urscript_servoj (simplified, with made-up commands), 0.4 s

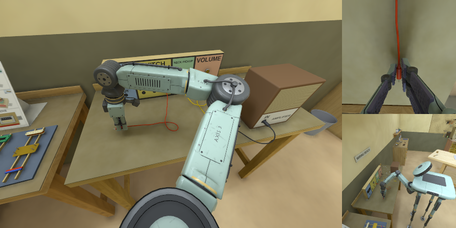R joints 36 104 -78 116 110 -87 -20, 603 206 52, -2 12 -99, -98 -22 -1, 11. Torso joints 606. Base. Head -2 45. Camera 238 -3 479, 71 -2 -70, -3 -100 0
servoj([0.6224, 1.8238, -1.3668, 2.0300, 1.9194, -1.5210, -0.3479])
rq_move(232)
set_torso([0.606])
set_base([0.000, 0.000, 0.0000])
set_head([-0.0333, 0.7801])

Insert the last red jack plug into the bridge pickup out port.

servoj([0.6961, 1.8860, -1.2802, 2.1322, 1.7323, -1.4221, 0.0696])
rq_move(255)
set_base([0.000, 0.000, 0.0002])
set_head([-0.0318, 0.7792])
